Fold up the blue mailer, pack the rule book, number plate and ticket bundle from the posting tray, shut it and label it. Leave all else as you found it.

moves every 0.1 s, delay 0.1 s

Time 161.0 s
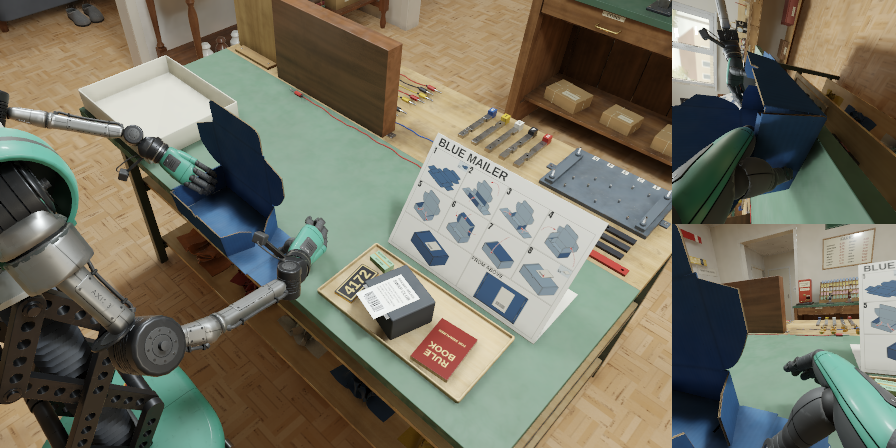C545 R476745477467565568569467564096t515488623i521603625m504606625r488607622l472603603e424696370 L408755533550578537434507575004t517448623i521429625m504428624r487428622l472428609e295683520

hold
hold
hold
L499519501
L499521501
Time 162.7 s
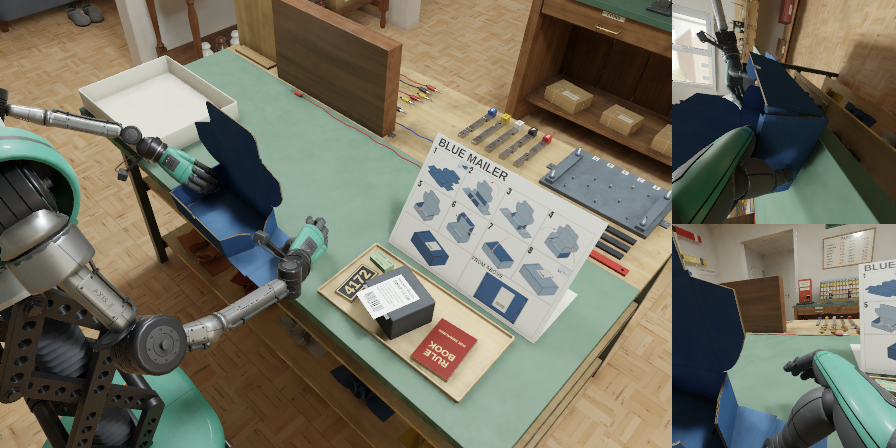C545 R476745477467565568569468564096t515488623i521603625m504606625r488607622l472603603e424696369 L408753533551577539434505575006t516449623i521429625m504428625r487428622l472428609e294682521

Lm499500500
L499500500
Lt499494498
L499500499
Lm500501500
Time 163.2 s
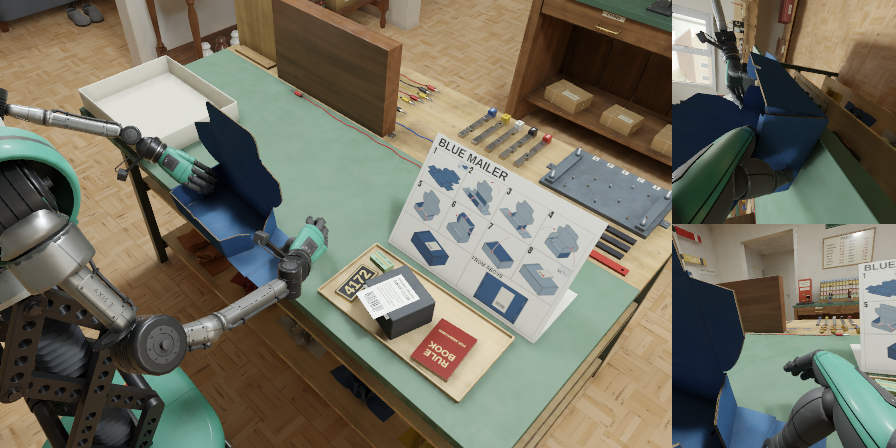C545 R476745478467565568569468564096t515488623i521603625m504606625r488607622l472603603e424696369 L408753533551577539434505575007t516450624i521429625m504427625r487428622l472428609e293682521

hold
L500500500
R497498498497500500500 Lt500493497
R493496495492501501500e519480481
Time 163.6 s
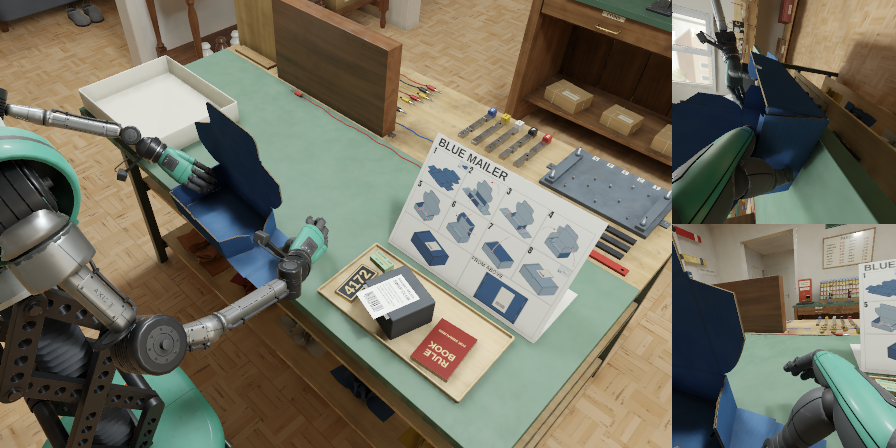C545 R476745478467566568569468564096t515488623i521603625m504606625r488607622l472603603e424696369 L408753533551577539434505575007t516450624i521429625m504428625r487428622l472428609e293682521

R490494493488501501500e530467475
R489493491487501501500e536459478
R488493490487501501500e536455485
R488493489487501501500e529460490
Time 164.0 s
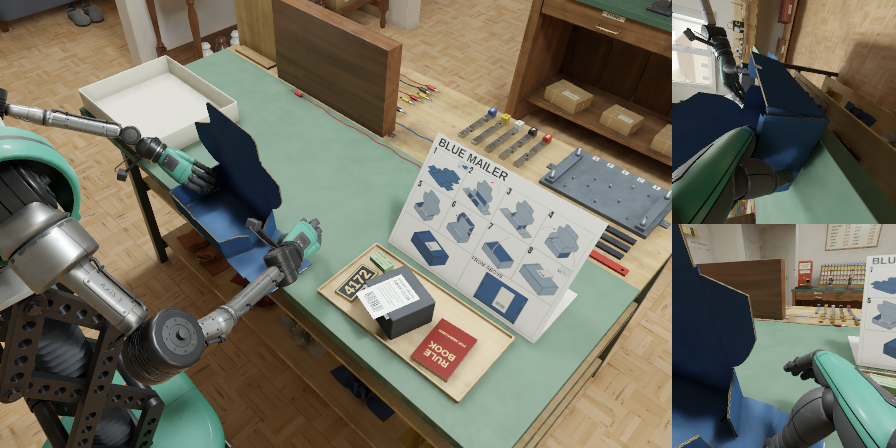C545 R472743475467575557571479568096t515488623i521603625m504606625r488607622l472603603e435684361 L408753533551577539434505575007t516450624i521429625m504428625r487428622l472428609e293682521

R488493491487501502500
R488494492487501502500
R489493493487501501500
R487492493486501501500
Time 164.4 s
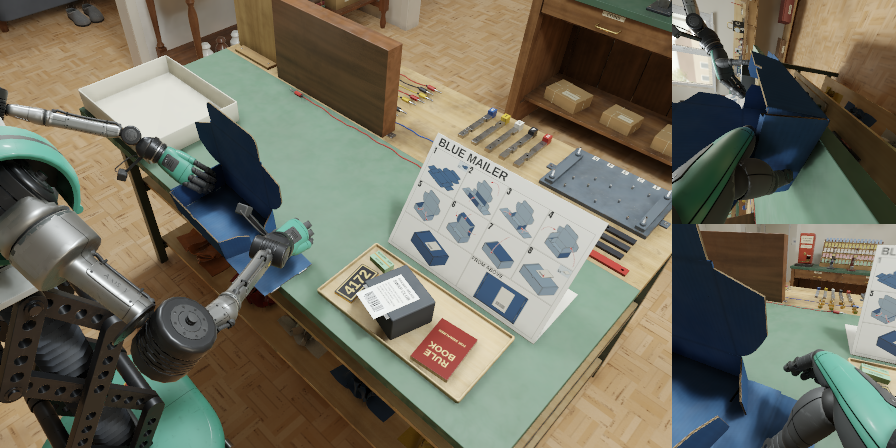C545 R467740471466584543572493569096t515488623i521603625m504606625r488607622l472603603e442673357 L408753533551577539434505575007t516450624i521429625m504428625r487428622l472428609e293682521

R479489493482501501500
R472486495478500500500
R464484505477499498500
R458485515479498498500
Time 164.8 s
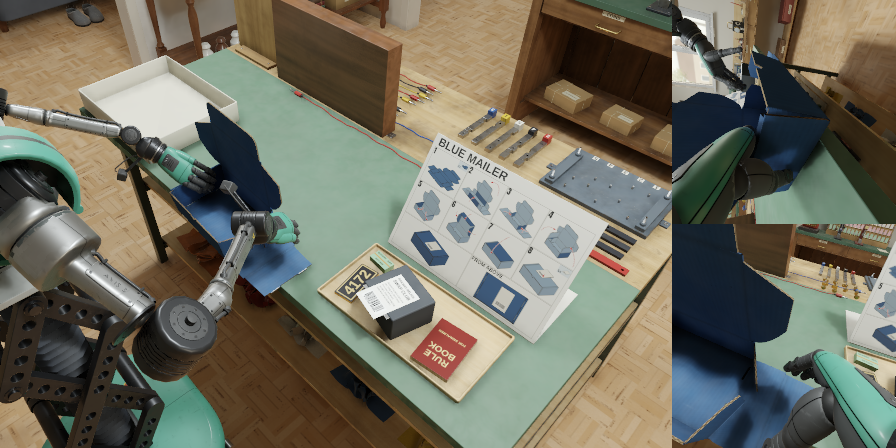C545 R458736467466592521573511568096t515488623i521603625m504606625r488607622l472603603e442673357 L408753533551577539434505575007t516450624i521429625m504428625r487428622l472428609e293682521

R457487523482497498500
R459492526483497500500
R463499527483497503500
R467505526483497505500
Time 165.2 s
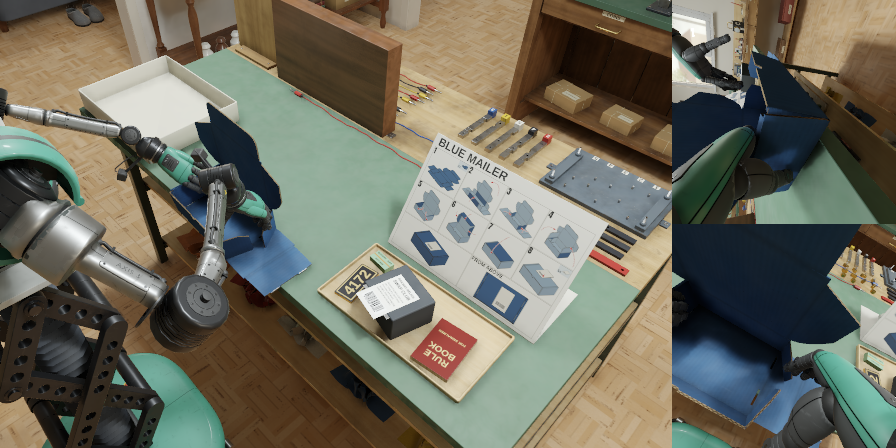C545 R441732475467594496571528565096t515488623i521603625m504606625r488607622l472603603e443679373 L408753533551577539434505575007t516450624i521429625m504428625r487428622l472428609e293682521

R472510525484497507500 Lt501493498
R476515523486497508500
R484526516490498506500
R492535509494499503500
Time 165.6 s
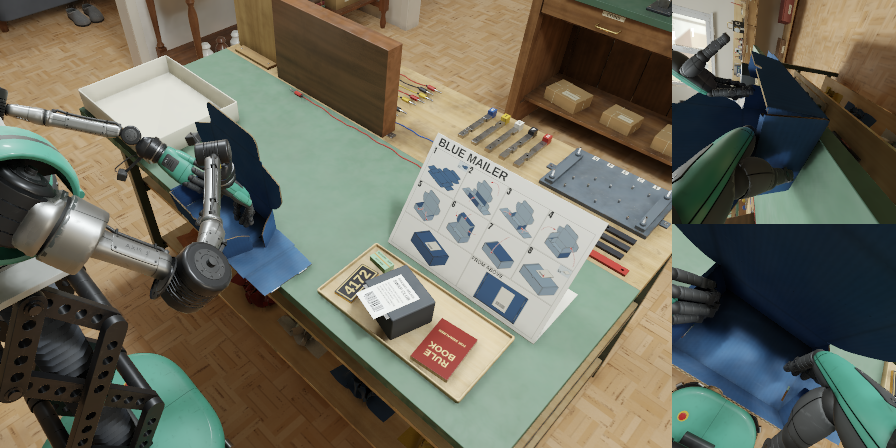C545 R429737484458587475565548559096t515488623i521603625m504606625r488607622l472603603e440684395 L408753533551577539434505575006t516450624i521429625m504428625r487428622l472428609e293682521

R498534503 Lt500493497
R500526501
R501514500
Rm500502500
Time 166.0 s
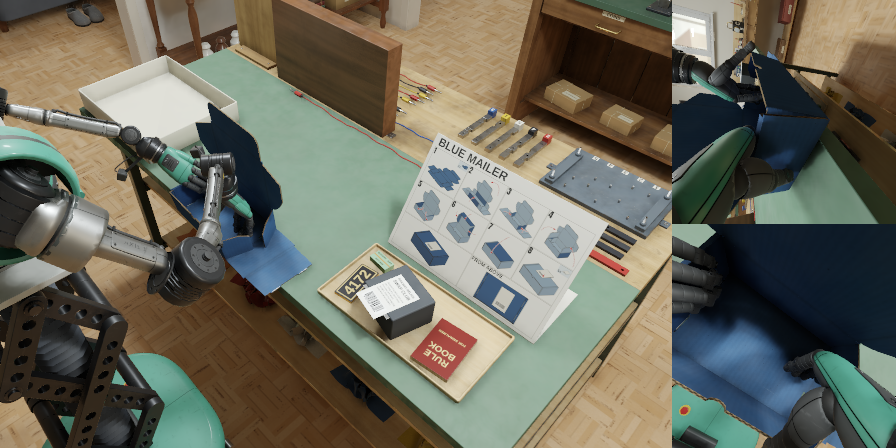C545 R429749486457586472564551558096t515488623i521603625m504603625r488606622l472603603e436687400 L408754533551577539434505575007t517450624i521429625m504428625r487428622l472428609e293682521

Rm500505500
Rm500506500r500502499 Lt499492497
Rt501504501
Rt502510502m500504500 Lr501502499
Rt502516503r500501500
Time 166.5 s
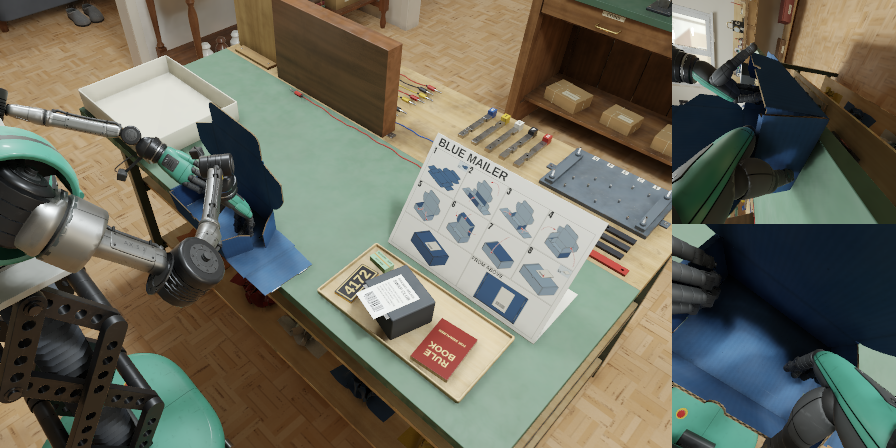C545 R429749486458586472564550558096t516490624i521603625m504602625r488606621l472603603e436687400 L408754533551577539434505575007t517450624i521429625m504428625r487428622l472428609e293682521

Rt502517502m500505500
Rt502519502 Lr500501500
Rt502519501
Rt502519500r500499500
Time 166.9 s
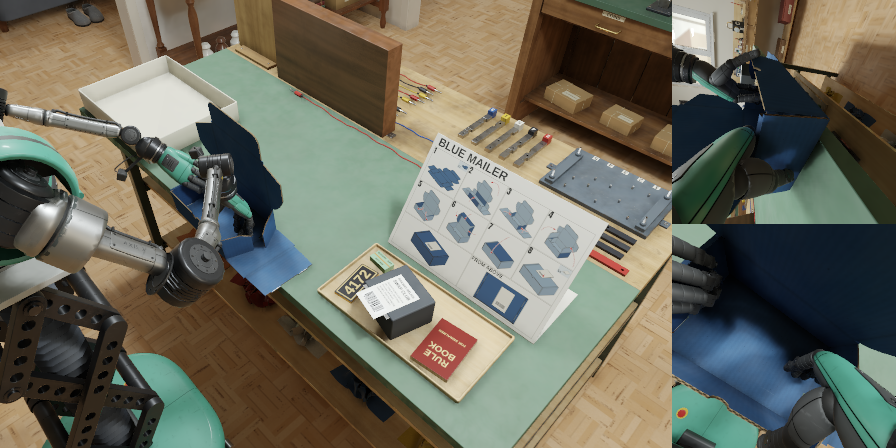C545 R428749486458586472564550558086t517502626i521603625m504603625r487607621l472603603e436687400 L408753533551577539434505575007t517450624i521429625m504428625r488428622l472428609e293682521

Rt502519500m500503500r500501500
Rt502519499
Rt502519498
hold
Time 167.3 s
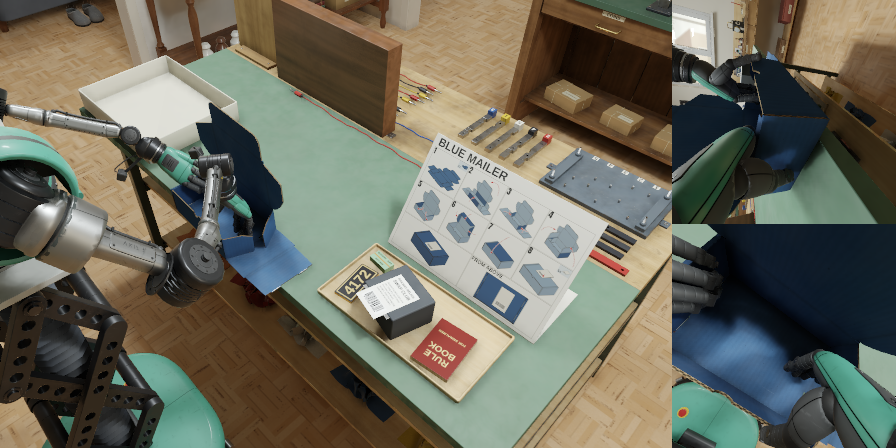C545 R428749486458586472564550558079t518509625i521604625m504604625r487608621l472603603e436687400 L408754533551577539434505575007t517450624i521429625m504428625r488428622l472428609e293682521

hold
L500501500t499489496i500504499
L500502500t500483493i500507498m500503499r500502499
L500504500t500480491i500508498
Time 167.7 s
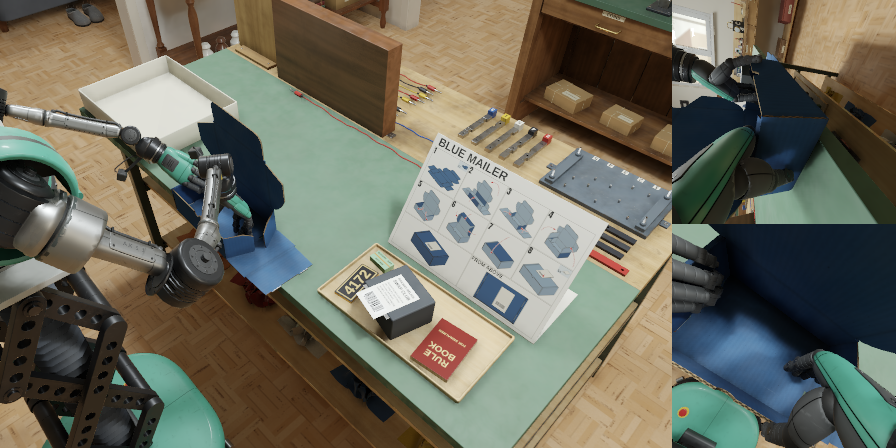C545 R428749486458586472564550558076t519513625i521604625m504606625r487608621l472603603e436687400 L407754533551577539434505575006t517450624i521429625m504428625r488428622l472428609e294682521

L500505500i500508498l501501500
L500506500
L500508500
L500509500l500501500
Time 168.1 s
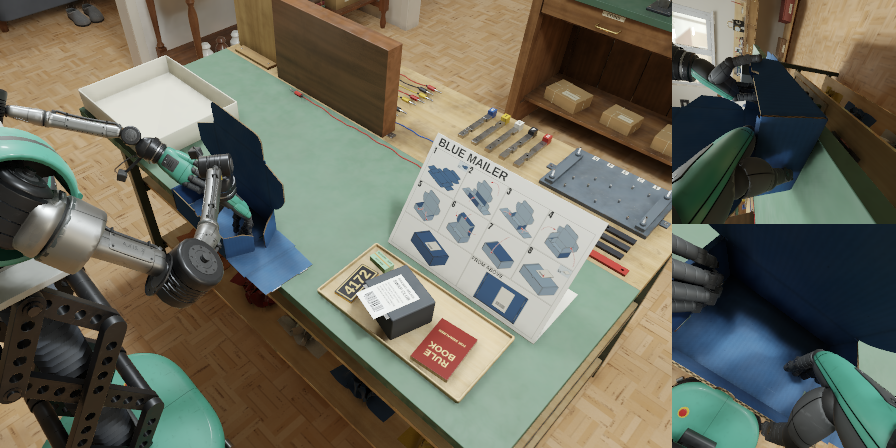C545 R428749486458586472564550558076t519514625i521604625m504606625r487608621l472603603e436687400 L407754533551577539434505575005t516449624i521430625m504429625r488428621l473428609e294682521

L500510501
L500511501
Lt501483492i500508498
hold
hold
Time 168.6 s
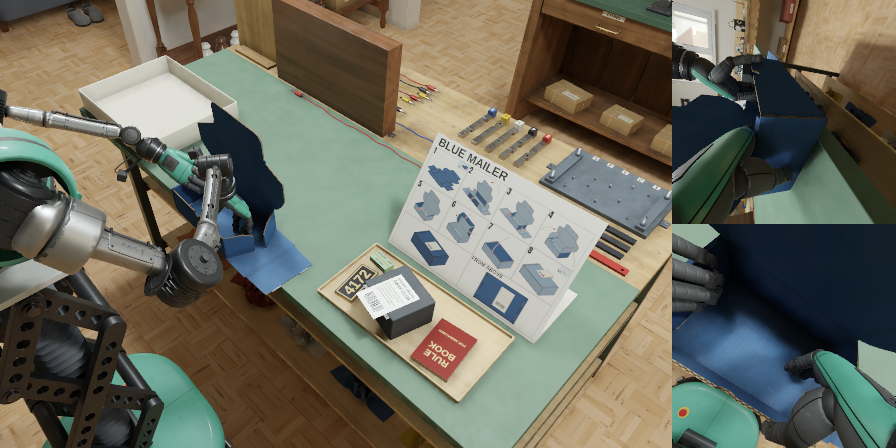C545 R428749486458586472564550558075t519515625i521604625m504607625r487608621l472603603e436687400 L407754533551577539434506575005t516449624i521430625m504429625r487429621l473428609e294682521

L499512501
L499514501
L499515501
hold
hold
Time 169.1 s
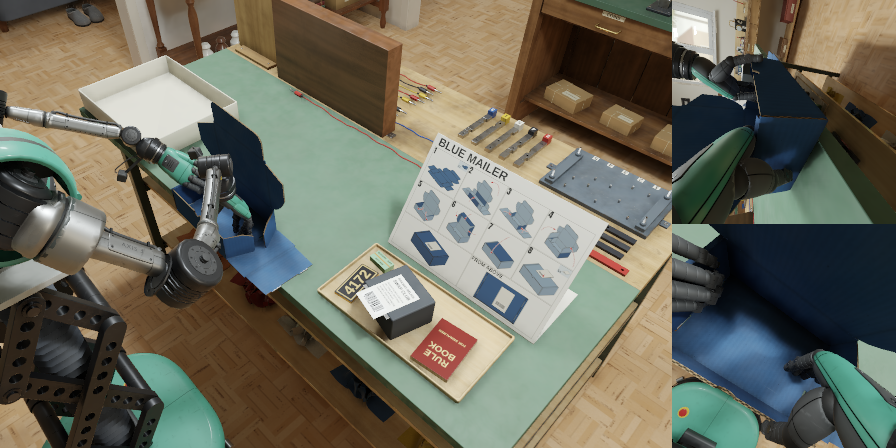C545 R428749486458586473564550558075t519515624i521604625m504607625r487608621l472603603e436687400 L407754533551577539434506574005t515449623i521430625m504429625r487429621l472428609e294682521

L500517501
L500519501
L499519501
Rm500501500
Rt501510499m500502500
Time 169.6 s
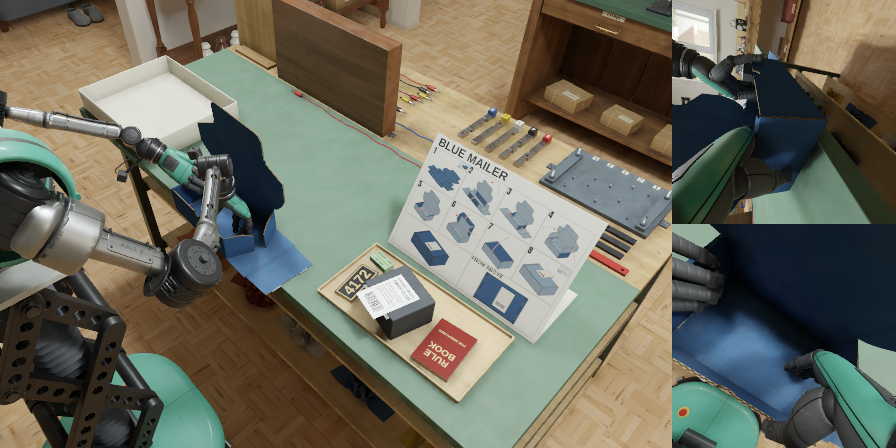C545 R428749485458586473564550558074t519517624i521604625m504607625r487608621l472603603e436687400 L407754533550578538433507574005t514450623i521431625m504429625r488429621l472428609e294683521

Rm500503500
Lt503485494i500506499r500501500
L500518501t502488496i500504500m501501500
L500517501t502491497i500503500m501500500
L500516501t502493497i500502500
L500514501t502494498m500499500
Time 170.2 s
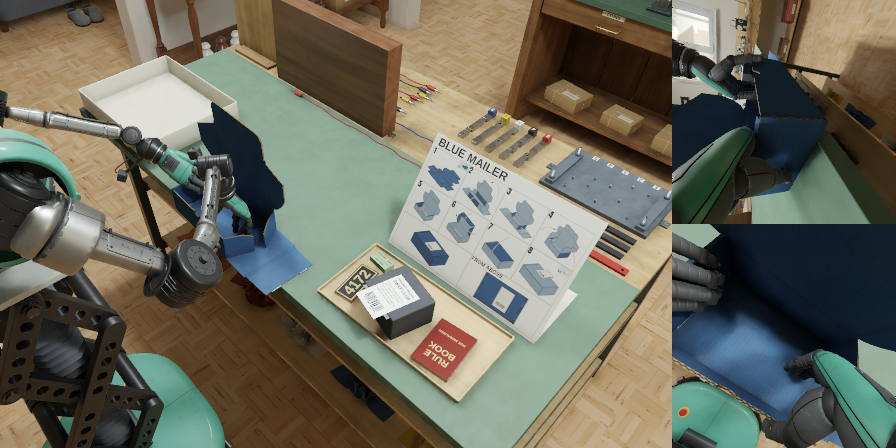C545 R428749485458586473564550558073t519517624i521604625m504607625r487608621l472603603e436687400 L407755533550578538433507574006t514450624i521430625m504429625r487429621l472428609e295683521

Lt502495498i500501500r500500501
L500513501
Lt501495498
Lt501496499i500501500r500502499
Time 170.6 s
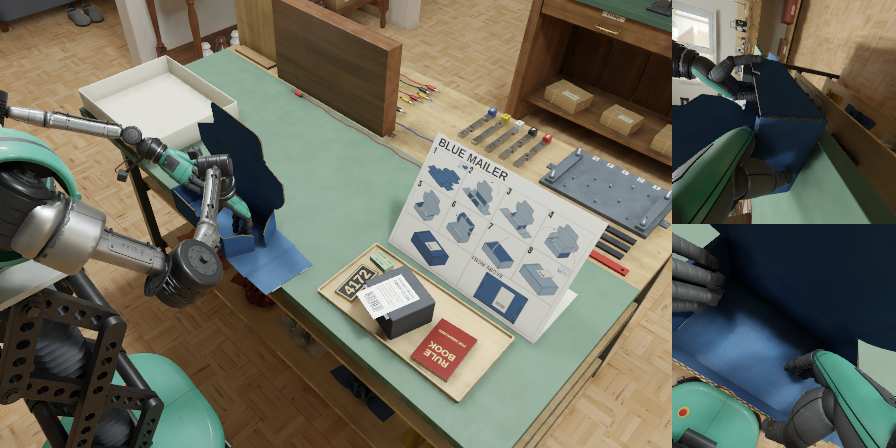C545 R428749485458586472564550558073t519517624i521604625m504607625r487608621l472603603e436687400 L408755533550578537434507575008t514451624i521430625m504428625r487428622l473428609e294683521

L500513501
hold
L500511501t501494498
L500504501504502499500t502490496i500504499m500501500
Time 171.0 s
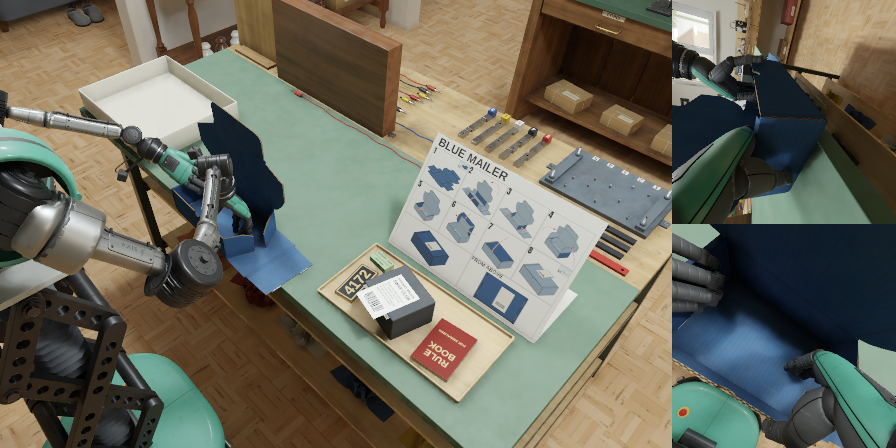C545 R428749485458586472564550558073t519517624i521604625m504607625r487608621l472603603e436687400 L408755533550578537434507575008t514452624i521430625m504428625r487429621l473429609e295683521

L499497501504503500500t502487495i500505499
L500496500506501502500
L501497499507497503500m500501500
L502498498508494504500t500489496i500505499
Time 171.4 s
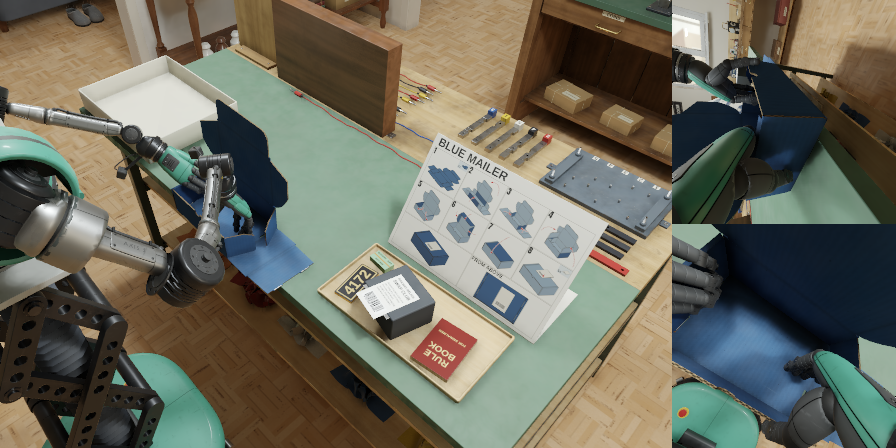C545 R428749486458586472564550558074t519516624i521604625m504606625r487608621l472603603e436687400 L407754533548578541435501576006t516450624i521430625m504429625r487429621l473429609e294681522

L502498498507494504500t500490496i500506498
L502501499505496502500
L502504500
L501507500500499500500
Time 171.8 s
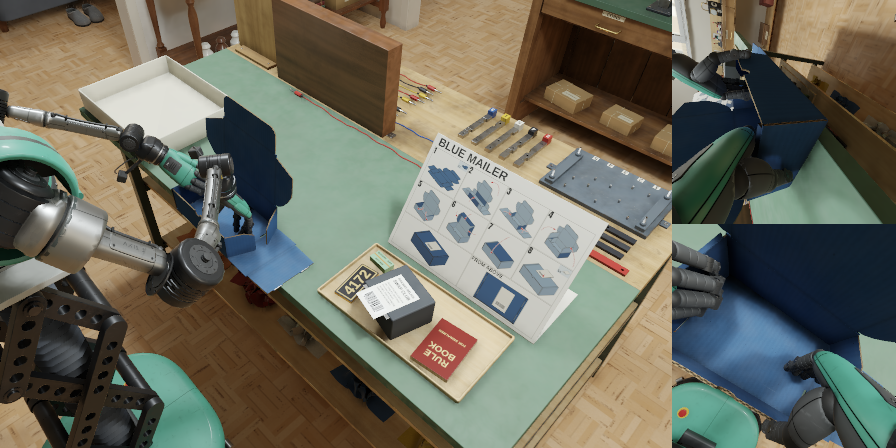C545 R428749486458586472564550558074t519516624i521604625m504607625r487608621l472603603e436687400 L407754533542576550430492571006t515450624i521430625m504429625r487430621l473429609e294682521

L501508500
L501508501
hold
hold
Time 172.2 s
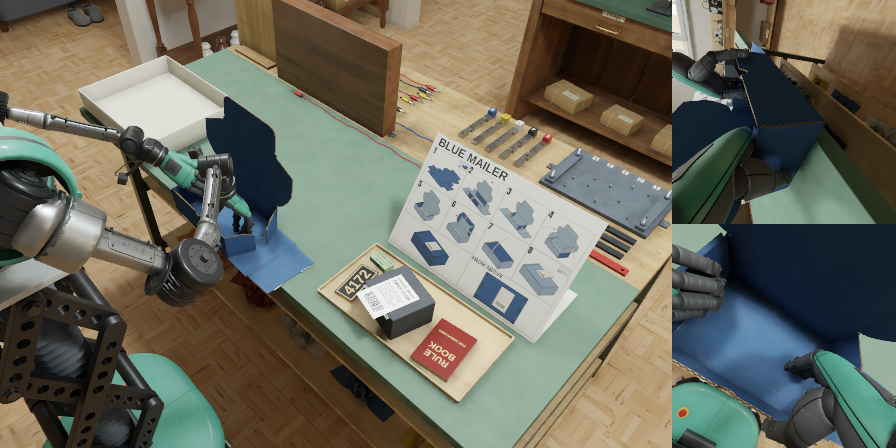C545 R428749486458586473564550558073t519517624i521604625m504607625r487608621l472603603e436687400 L407754533542576550429493570006t513450624i521430624m504429625r487430621l473429609e294683520

hold
L501508501
L501510501
Lt504489496i500504500
hold
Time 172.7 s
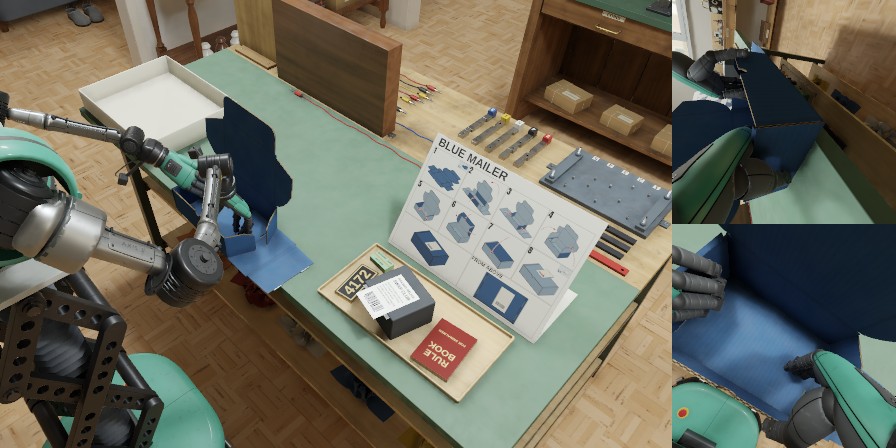C545 R428749486458586473564550558073t519518624i521604625m504608625r487608621l472603603e436687400 L407755532542576550429493570006t513451624i521431624m504429625r487430621l473429609e295683520

hold
Rt501504500i500501500m500501500l500501500 L500506501t502494498i500502500
Rt500501500i500501500m501500500 L500502501t499500500i500500499
Rt500499500m500501500r500501499 L500500501t500501500i500499499m500499500r500499500l500499500
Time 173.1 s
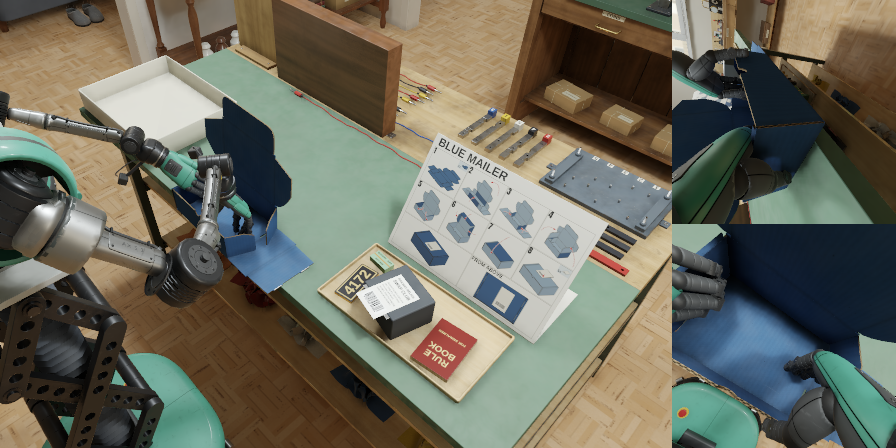C545 R428749486458586473564550558073t519517624i521604625m504607625r487608621l472603603e436687400 L407755532541577549429493570006t513451624i521430625m504429625r487430621l473429609e295683520

Rt500499500i500501500m500503499r500502499l500501499 L500496501499500501500t500501500i500498500m500498500r500498500l500498500
Ri500503499m500505499r500503498l500502499 L500489500494501504500t500502499i500498500m500497500r500497500l500497500
Rt501500500i500504498m500507498r500504498l500503498 L501482499488501509500t500503499i500497500m500496500r500496500l500496500
Rt499491499i500509495m500513494r500508495l500507495 L502477498484501513500t501513499i500492500m500491500r500491500l500492500
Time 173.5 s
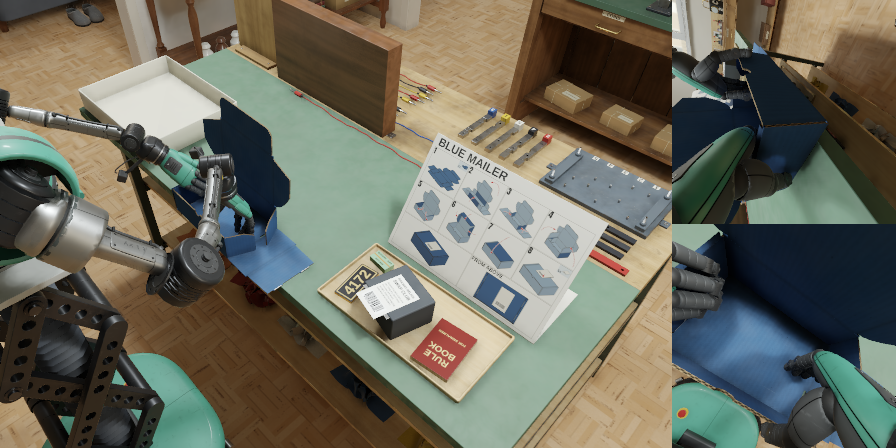C545 R429749486458586472564550558078t519513624i521605624m505605624r487610620l472605602e436687400 L407753532539579547430493571010t513453624i521428625m504427625r487428621l473427609e295682522

R500502498t497478499i500513492m499518490r500511493l500509493 L502476498481501515500t501524501i500486501m500487501r500487500l500489500
R500494498t496474498i500514492m499524486r500511492l500509494 L501471496480501516500t502530501i500482501m500483500r500484500l500487500
R500484498t497483498m499521486r500508493l500504497e507494497 L502468494480501516500t501526500i500483500m500485500r500485500l500488498
R502474497502500499500t499494499i500500499m500509494r500504497l499501499 L507471488482500515500t501516500i500491500m500491500r500491500l500494499
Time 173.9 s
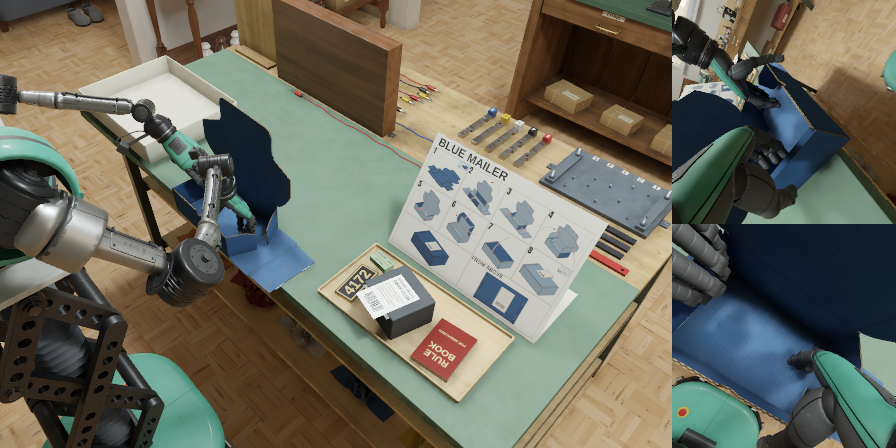C545 R428749486458586472564550558096t516493624i521617618m504621615r487620613l473613596e436687400 L407744530523594525432497573046t514475624i521414626m504414626r487415621l472415610e301677527

R504470494505500496500i500496501m500496503r500500501l499499501 L514480482485497513500i500498500m500498500r500498500l500497499
R510468489509500494500i500495503m500490508r500497503l499498502 L523493475489495510500i500503500m500502500r500502500l500499500
R517469484513500492500t500501500i500496503m500490507r500495504l499498501 L527506472492494507500i500504500m500504500r500504500l500501500
R526478477515501493500i500496503m500493505r500495503l500497502 L522522478495495504500i500504500m500505500r500504500l500503501e525509491
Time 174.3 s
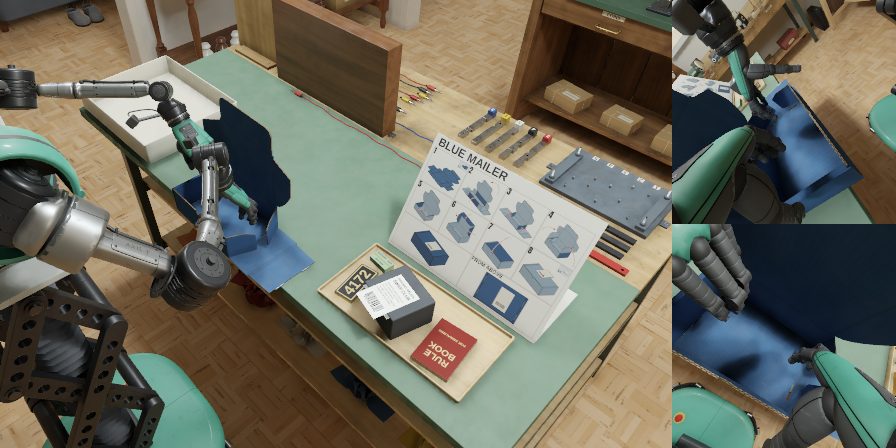C545 R430737484462590478567543561096t515487623i521616618m504625613r487622612l472612597e440684394 L411736523505600504430501572070t515491624i521406626m504406625r487407621l472408608e312677528

R532488471516502495500i500495503m500495504r500495503l500496502 L513535487i500504500m500505500r500505500l500503501
R537498468517502496500i500495503m500495504r500496503l500496503 L505541495i500504500m500505500r500505500l500502500
R538504470516501496500i500495502m500495503r500496503l500498502 L501540497i500505500m500504500r500504500l499500500
R539512479513500497500i500495502m500495503r500496503l500499502 L500530499i500504500m500504500l499500500
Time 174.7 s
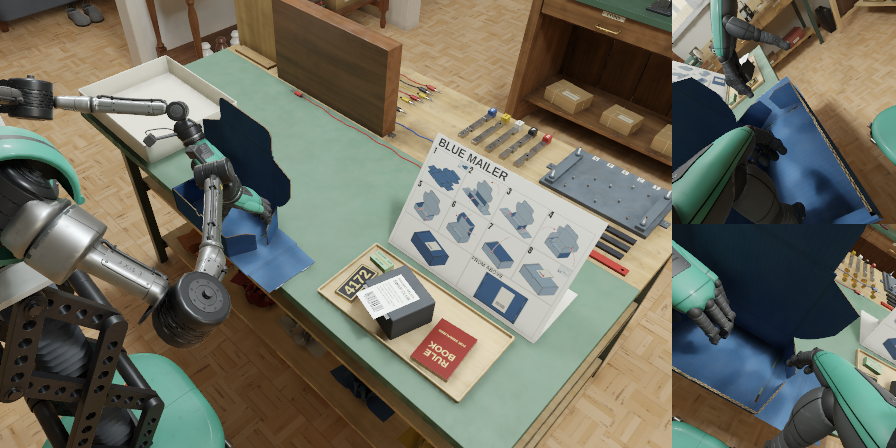C545 R443731474471596500571522567096t515488623i521611622m504617619r487616616l472608600e443679371 L418748516500600499427501569064t515491624i521411625m504412625r487413621l473412609e321681524

R539518490510500498500m500496503r500495503l500497502 L500519500i500503500l500501500
R540522496509499498500m500496503r500495503 L500513501
R537522497508499498500m500496503r500495502 L500510501
R524514498m500495502r500496502 L499508501500500500500
